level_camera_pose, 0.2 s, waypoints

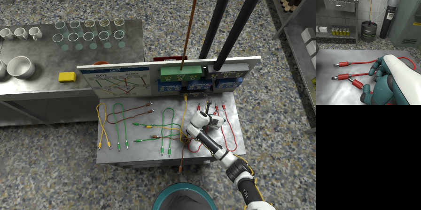R 346 1132 356, 16 88 44, 94 0 -35, 12, tips 17 28 106, 17 66 108, 6 43 74, -10 40 66, -21 39 60. Base. Camera 2003, -1 93 36, 100 1 0
R586783339516588544594500465012t500500500i500500500m500500500r500500500l500500500 B500500500

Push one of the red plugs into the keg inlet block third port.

R586785340519588543591500458012
